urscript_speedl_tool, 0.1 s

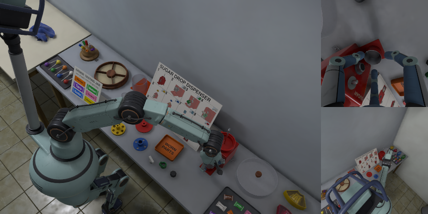R 243 1267 614, 8 99 11, -98 6 18, 54, tips 0 -35 147, 31 17 146, -30 17 146. Base. Camera 1324, 1 80 60, 100 -1 0

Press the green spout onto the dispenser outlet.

speedl(in_tool([0.058, 0.053, -0.189, 0.01, -0.01, -0.08]), a=5)
rq_move(157)
set_thumb([0.000, 0.000, 0.000])
set_index([0.000, 0.000, 0.000])
set_middle([0.000, 0.000, 0.000])
set_base([0.000, 0.000, 0.00])
